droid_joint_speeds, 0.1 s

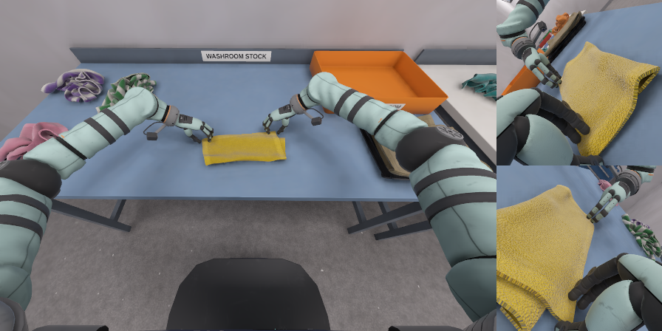R joints 79 41 -64 60 137 -72 -47, 618 -94 814, 0 11 -99, 4 99 11, 24, tips 13 21 104, 18 58 106, 3 58 105. L joints 63 54 -50 77 135 -71 -46, 574 161 817, 2 -21 -98, -9 97 -21, 25, tips 13 -21 105, 18 -58 105, 4 -58 105. Torso joints 174. Base. Head 0 46. Camera 184 1 1274, 52 0 -85, 0 -100 0

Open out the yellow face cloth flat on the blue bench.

[0.00, -0.02, 0.01, -0.06, 0.01, -0.02, -0.02, 0.70, 0.000, 0.000, 0.000, 0.000, 0.000, 0.000, 0.000, 0.000, 0.000, -0.01, -0.01, 0.00, -0.01, 0.00, 0.00, -0.01, 0.69, 0.000, 0.000, 0.000, 0.000, 0.000, 0.000, 0.000, 0.000, 0.000, -0.001, 0.000, 0.000, 0.00, 0.00, 0.00]
